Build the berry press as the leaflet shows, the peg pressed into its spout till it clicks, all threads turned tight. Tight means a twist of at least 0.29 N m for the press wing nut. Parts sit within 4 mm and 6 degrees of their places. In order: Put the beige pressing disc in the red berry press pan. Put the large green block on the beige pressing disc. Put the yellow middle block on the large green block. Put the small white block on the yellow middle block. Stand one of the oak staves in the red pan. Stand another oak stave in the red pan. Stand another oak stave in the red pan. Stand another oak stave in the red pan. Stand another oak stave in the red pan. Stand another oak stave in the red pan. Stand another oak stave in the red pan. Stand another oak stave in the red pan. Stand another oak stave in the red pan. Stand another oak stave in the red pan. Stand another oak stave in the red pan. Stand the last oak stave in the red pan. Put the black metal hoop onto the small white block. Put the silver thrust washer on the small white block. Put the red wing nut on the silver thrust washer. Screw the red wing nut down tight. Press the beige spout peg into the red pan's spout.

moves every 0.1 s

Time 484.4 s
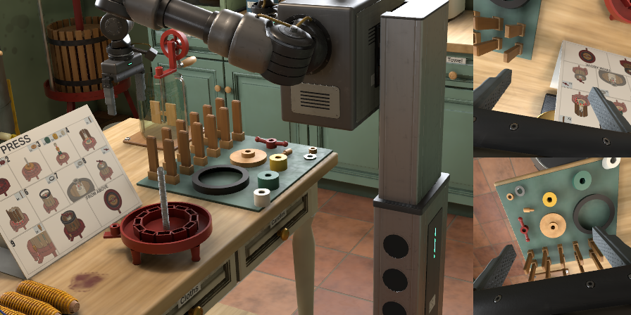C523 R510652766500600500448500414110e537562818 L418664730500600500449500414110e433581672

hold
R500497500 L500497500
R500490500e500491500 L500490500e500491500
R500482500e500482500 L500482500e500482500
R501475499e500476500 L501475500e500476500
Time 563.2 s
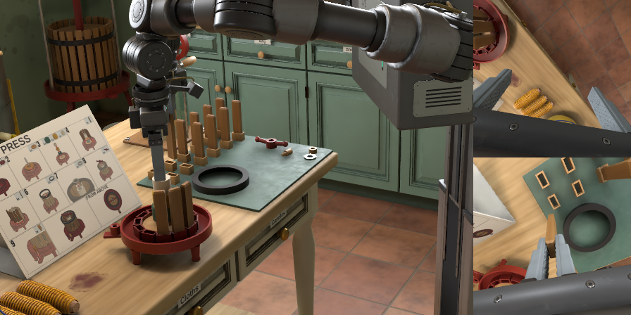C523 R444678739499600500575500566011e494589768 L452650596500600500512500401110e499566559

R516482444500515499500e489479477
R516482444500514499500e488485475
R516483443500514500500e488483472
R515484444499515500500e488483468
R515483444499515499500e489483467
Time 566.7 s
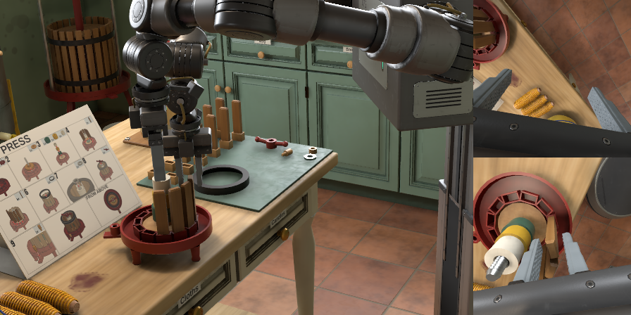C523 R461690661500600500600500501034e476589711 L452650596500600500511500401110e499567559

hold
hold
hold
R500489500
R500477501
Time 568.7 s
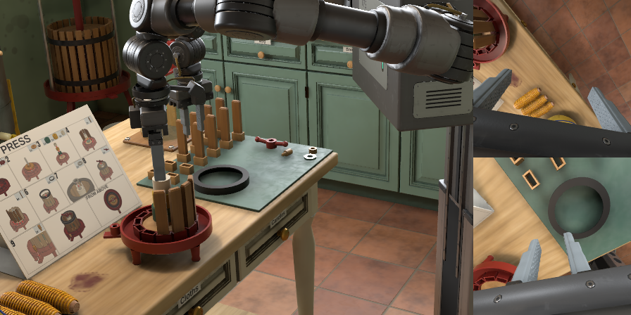C523 R460686738500600500578500562034e497586772 L453650596500600500511500401110e499567559

R497507559500486500500
R496507559500485500500e524511529
R495507560501485501500e522510525
R496507558501486501500e519508520
R496506553500487500500e515510515
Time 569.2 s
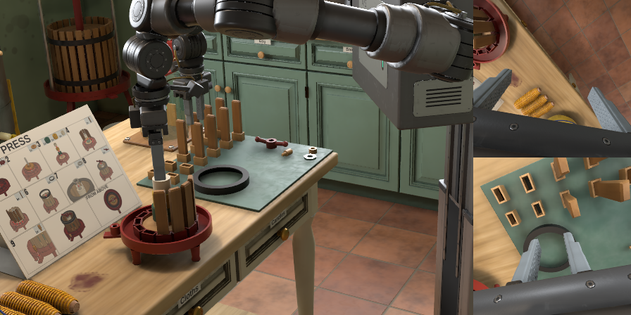C523 R459690768500600500560500580034e509591785 L453650596500600500511500401110e499566559

R498506541500489500500e511508511
R498504529501492500500e506505507
R499501514e502501502
R500500505
hold
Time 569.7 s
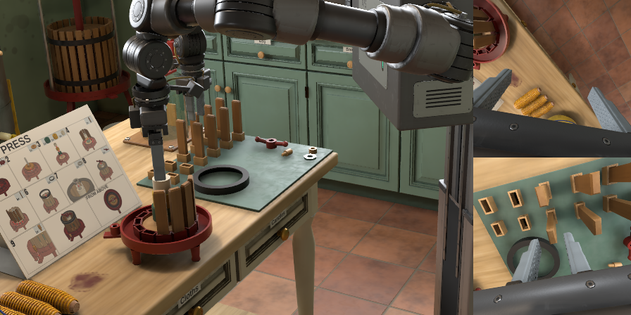C523 R459691779500600500553500585034e512593788 L453650596500600500511500401110e499566559

hold
hold
R500510499
R500519499
R500522499
R500518500499500500466
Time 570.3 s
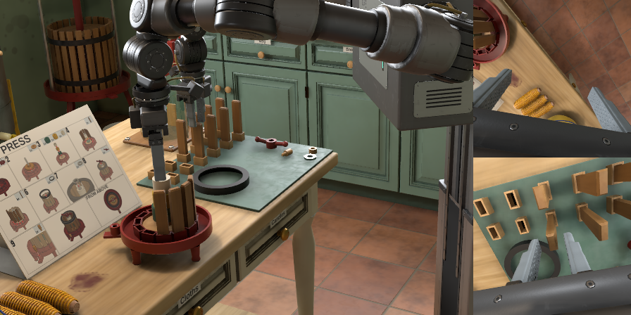C523 R459697778500600501553499585034e511597787 L453650596500600500511500401110e499567559

R500511500
R500505500
hold
hold
hold
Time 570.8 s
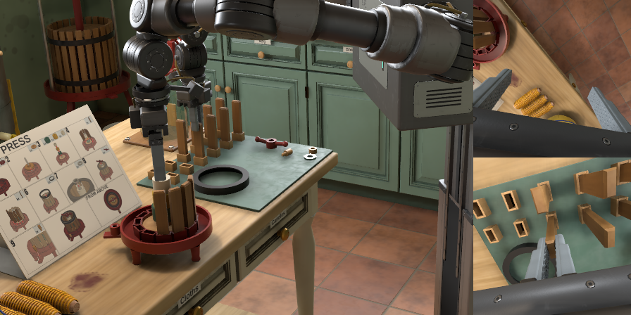C523 R459700778500600500553500585011e510598786 L453650596500600500511500401110e499567559

hold
hold
R501489500
R501478498
R501468492500501501500
R501466483500502500500
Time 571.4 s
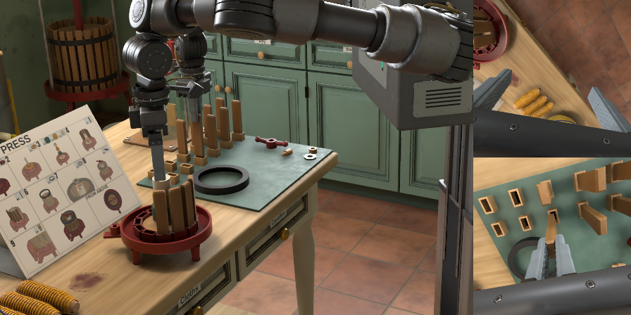C523 R459691777499600500554501584011e512595788 L452650596500600500511500401110e499567559

R502470467500504500500
R502477453500506499500e489486489
R502481446500507499500
R502482444500507499500
R503482443500507500500
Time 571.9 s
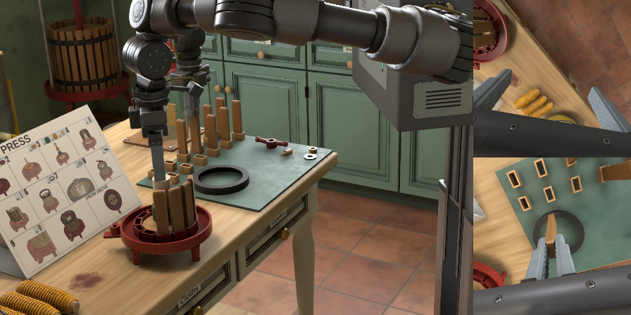C523 R459680752500600500562500578011e507589783 L452650596500600500512500401110e499567559

R503482443500507500500
R503482443500507500500e478484472
R503483444499507499500e477478466
R503483443499507499500
R503483444500507500500e479482462
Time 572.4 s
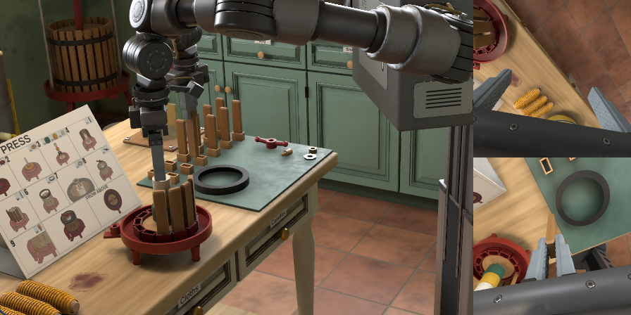C523 R459671724500600500571500570011e496581769 L452650596500600500512500401110e499567559

R503482444500507500500e481480461
R503482444500507500500e482482458
R503482444500507500500e484486458
R503482443500507500500e486486456
R503482443499507500500e489481452
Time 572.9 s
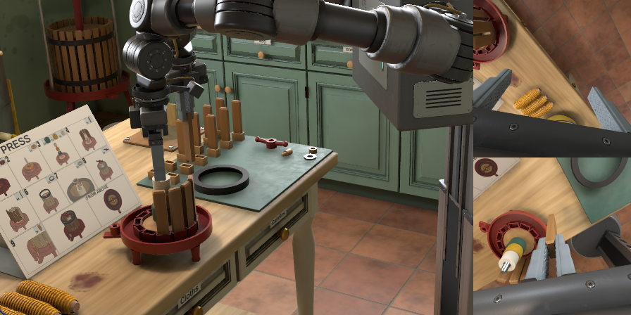C523 R459662695500600500580500560011e486572748 L453650596500600500511500401110e499567559

R503483443499507500500e492481450
R502483446500507500500e494485452
R503484450500506500500e496490456
R502487461500505500500
R501491473499503500500
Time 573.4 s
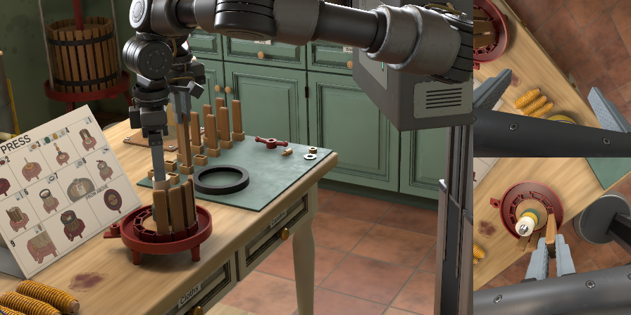C523 R459655671500600501586500552011e482565725 L453650596500600500511500401110e499567559

R501496487
hold
hold
R500500501
hold
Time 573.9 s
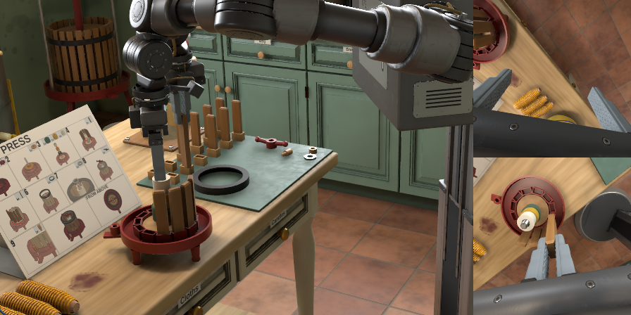C523 R459654669500600500586500551011e482565723 L453650596500600500511500401110e499567559

R500505500
R500513500
R500525501500501500500
R499537501
R499544501
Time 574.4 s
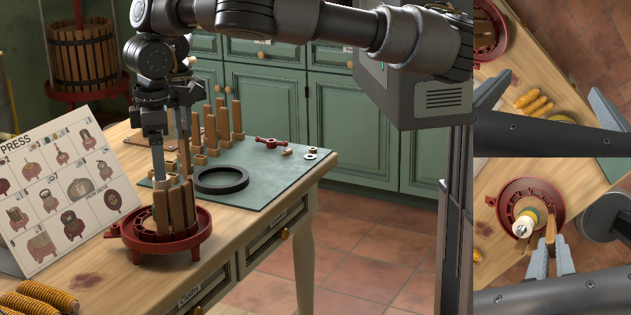C523 R459666669500600500586500551011e480572722 L453650596500600500512500401110e499567559

R500545501
R500539500
R500531500e497518495
R500521500e498513497
R501515500e499509498
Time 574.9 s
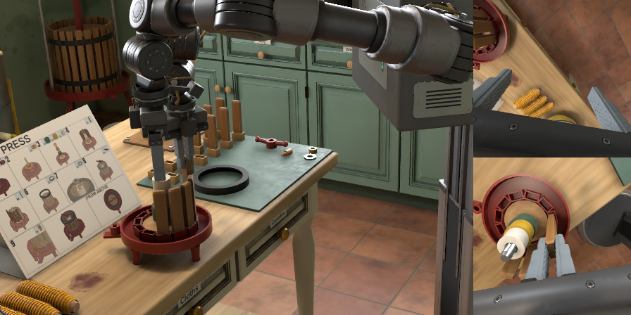C523 R458682669500600500586500551011e477584720 L452650596500600500511500401110e499567559

R501513500
R500513501
R500513500
R500514500
R500511500500500500523
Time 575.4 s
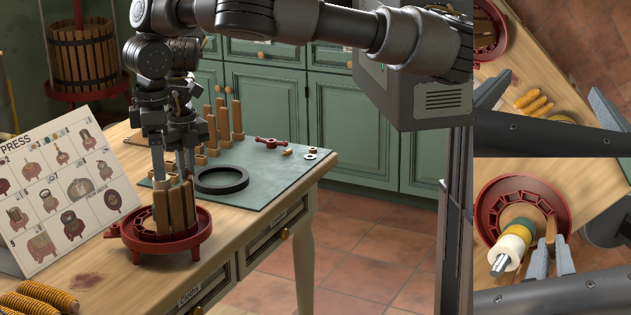C523 R458689669500600500586500551011e477589719 L452650596500600500511500401110e499567559

hold
hold
hold
hold
hold
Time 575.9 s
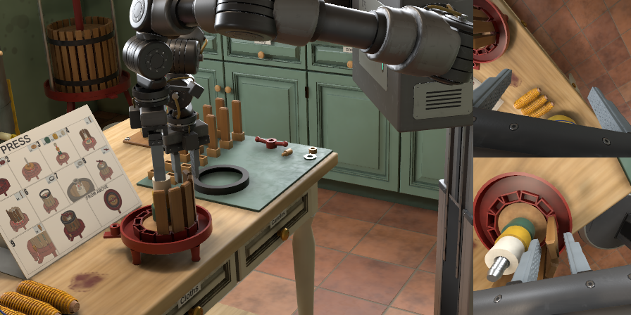C523 R458690669500600500586500551034e476590719 L453650596500600500511500401110e499567559

hold
hold
R500488500
R500477502
R499470509500499500500
R498472520500497500500
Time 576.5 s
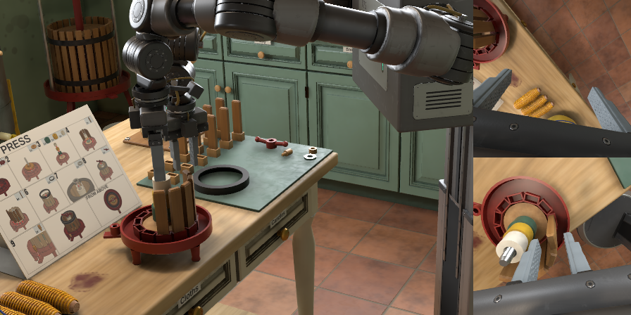C523 R458681672500600500586500552034e477585722 L453650596500600500511500401110e499567559

R495483537500495500500
R493496550500494500500e506493542
R491505558500494500500e508497545
R490507559500493500500e510499545
R491508559500493500500e512501543
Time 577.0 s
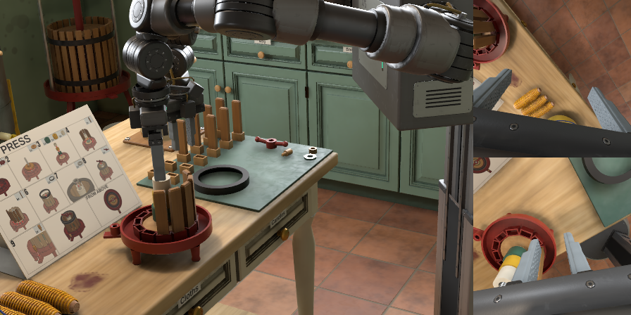C523 R455680698500600500580500561034e482581742 L452650596500600500511500401110e499567559

R492507559500493500500
R492507559500493500500
R491507559500493500500e517511542
R491507560501493500500e517513538
R491508560501493500500
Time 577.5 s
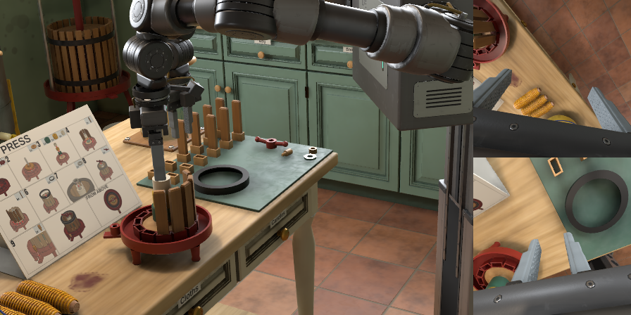C523 R452684728500600500571500570034e491584763 L453650596500600500512500401110e499566559

R491508559501493500500e517511530
R491507559500493500500e518511529
R491506559500493500500
R491507560501493500500e515511522
R491508559501493501500
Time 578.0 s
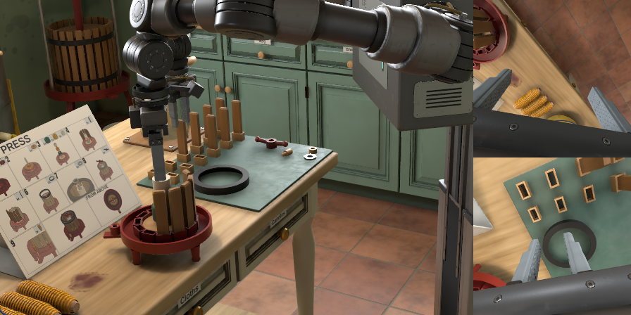C523 R449688758500600500562500578034e500589776 L453650596500600500512500401110e499567559

R491508559500493501500
R492507557500493500500e506512510
R492506552501494500500
R494505541501495500500
R495503528
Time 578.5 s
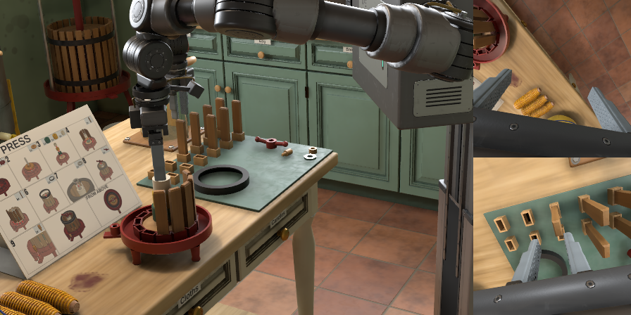C523 R447691784500600500554500584034e502595779 L453650596500600500511500401110e499566559

R497501514500498501500
hold
hold
hold
hold
hold
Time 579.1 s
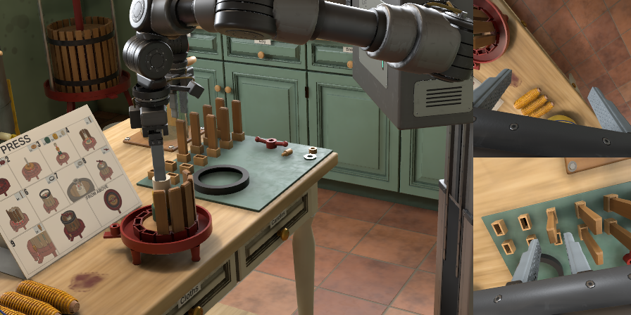C523 R446691786500600500553500585034e502596779 L453650596500600500511500401110e499566559

R500510500
R500519500
R501522500501500499500
R500518500501500500466
R500512500
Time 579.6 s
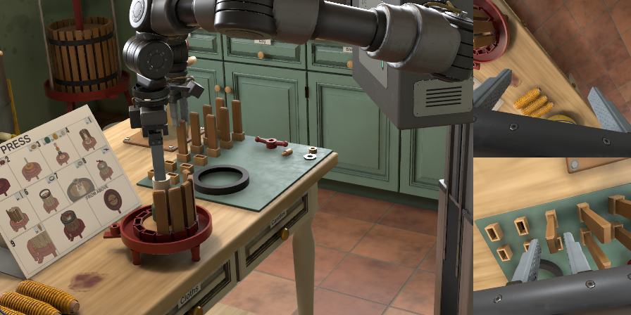C523 R446699786500600500553500585034e501600777 L452650596500600500511500401110e499566559

hold
hold
R500500500
R500500500
hold
hold
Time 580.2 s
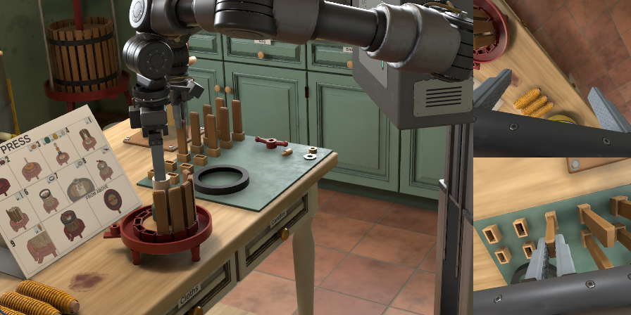C523 R446700786500600501553500585011e501601777 L452650596500600500511500401110e499566559

hold
hold
R500489500
R501477498
R501467491
R503465482
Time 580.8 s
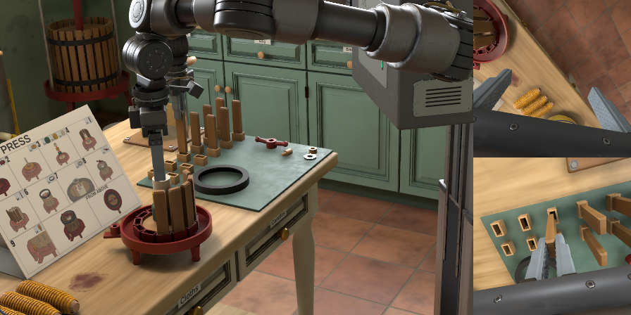C523 R446691784499600501553500585011e502596779 L452650596500600500511500401110e499566559

R504469466
R505477453
R505482445
R505483443499499499500
R506483443
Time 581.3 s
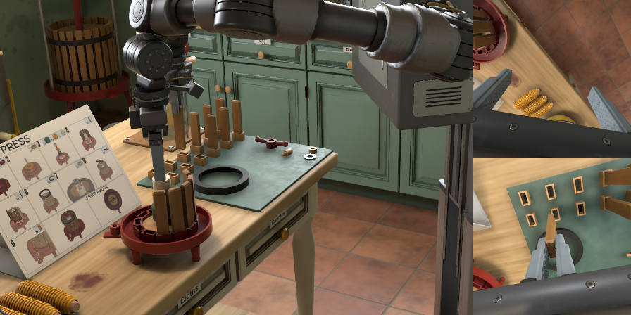C523 R447680760500600500552500585011e502589778 L452650596500600500512500401110e499566559

R507483443
R506483443500499500500e486484479
R506483443e484480474
R506482443e484482472
R506482442e484481469
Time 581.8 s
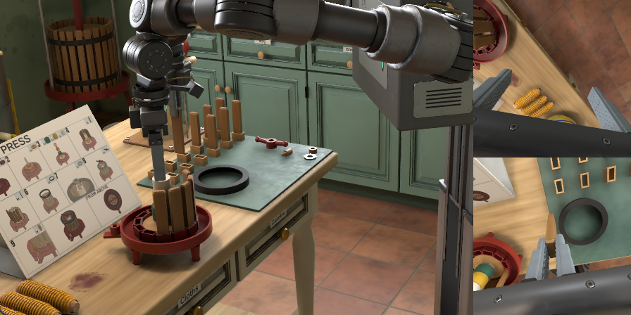C523 R449671730499600501551500586011e495582768 L453650596500600500511500401110e499567559

R506482443500499499500e484480465
R507483443e485482464
R507483442e485487461
R506482442499499500500e488483460
R506482444e490480457
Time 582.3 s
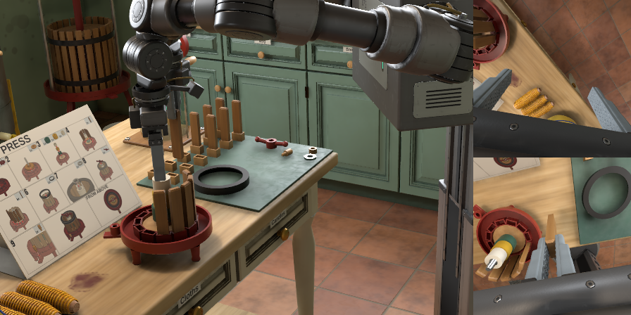C523 R451663701500600500550500587011e486573749 L452650596500600500511500401110e499567559

R506482444e492481455
R506483445
R505485449500499500500
R504488460
R503492473
